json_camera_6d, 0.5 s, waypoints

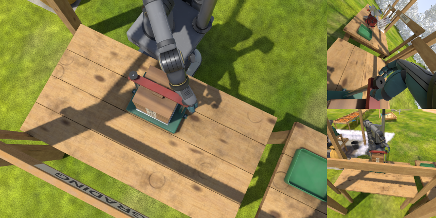R 86 -31 938, -2 15 99, 53 84 -12, 42, tips 12 12 104, 18 67 105, 3 67 105. Base. Camera 1276, 1 -15 -99
{"arm": {"position": [0.086, -0.031, 0.938], "rotation": [0.848, -0.520, 0.101, 0.529, 0.840, -0.117], "gripper": 0.042, "thumb": [0.012, 0.012, 0.104], "index": [0.018, 0.067, 0.105], "middle": [0.003, 0.067, 0.105]}, "base": [0.000, 0.000, 0.000]}

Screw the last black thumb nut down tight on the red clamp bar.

{"arm": {"position": [0.114, -0.016, 0.932], "rotation": [0.828, -0.552, 0.097, 0.560, 0.820, -0.118], "gripper": 0.033, "thumb": [0.012, 0.012, 0.104], "index": [0.018, 0.067, 0.105], "middle": [0.003, 0.067, 0.105]}, "base": [0.000, 0.000, 0.000]}
